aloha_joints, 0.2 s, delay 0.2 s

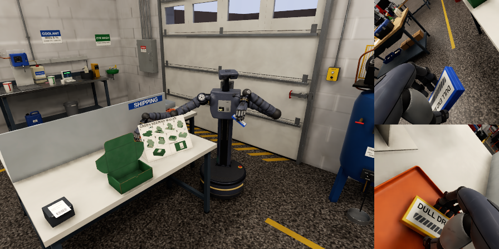R joints 35 55 11 51 47 -68 -24, 529 -714 819, -1 -3 -100, 96 -27 0, 52, tips 15 13 124, 21 80 126, 4 80 125, -13 80 122, -27 82 111. L joints 81 44 -46 124 68 -102 51, 479 152 1074, 8 -2 -100, -96 26 -9, 46, tips 14 -18 124, 20 -81 125, 3 -77 125, -13 -69 121, -27 -75 109. Torso joints 604. Base. Camera 2229 183 1739, -89 -24 -38, -25 97 -2
[1.407, 0.773, -0.795, 2.169, 1.187, -1.787, 0.896, 0.48, 0.014, -0.018, 0.124, 0.020, -0.081, 0.125, 0.003, -0.077, 0.125, -0.013, -0.069, 0.121, -0.027, -0.075, 0.109, 0.604, 0.952, 0.194, 0.882, 0.824, -1.195, -0.424, 0.54, 0.015, 0.013, 0.124, 0.021, 0.080, 0.126, 0.004, 0.080, 0.125, -0.013, 0.080, 0.122, -0.027, 0.082, 0.111, 0.604, 0.000, 0.000, 0.000]

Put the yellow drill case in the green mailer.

[1.408, 0.772, -0.795, 2.168, 1.187, -1.788, 0.896, 0.32, 0.019, -0.059, 0.109, 0.020, -0.052, 0.118, 0.004, -0.065, 0.122, -0.013, -0.069, 0.121, -0.027, -0.074, 0.109, 0.604, 0.953, 0.193, 0.881, 0.824, -1.195, -0.426, 0.34, 0.018, 0.057, 0.111, 0.020, 0.057, 0.121, 0.005, 0.069, 0.122, -0.012, 0.073, 0.121, -0.028, 0.089, 0.109, 0.604, 0.000, 0.000, 0.000]
